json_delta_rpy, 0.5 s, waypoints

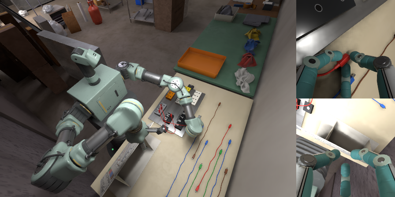R 435 -124 369, 0 0 -100, -1 -100 0, 23, tips 0 -20 147, 17 10 146, -17 9 146. L 601 284 17, -2 65 -76, -2 76 65, 17, tips 0 18 147, 15 -7 146, -14 -7 146. Base. Camera 623 -236 947, -40 44 -80, 82 56 -10

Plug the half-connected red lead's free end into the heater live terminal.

{"right": {"position": {"x": 0.7, "y": 0.2, "z": -0.3}, "rotation": {"roll": 0.0, "pitch": 0.3, "yaw": -0.7}, "thumb": {"thumb_x": 0.0, "thumb_y": -0.1, "thumb_z": 0.0}, "index": {"index_x": 0.2, "index_y": 0.2, "index_z": 0.1}, "middle": {"middle_x": -0.2, "middle_y": 0.2, "middle_z": 0.1}}, "left": {"position": {"x": 0.0, "y": 1.1, "z": -2.4}, "grip": 0.00, "thumb": {"thumb_x": 0.0, "thumb_y": -2.0, "thumb_z": 0.0}, "index": {"index_x": -15.5, "index_y": 6.5, "index_z": -7.9}, "middle": {"middle_x": 15.2, "middle_y": 8.2, "middle_z": -9.2}}, "base": {"forward": 0.8, "left": 0.0, "turn_left": 0.1}}
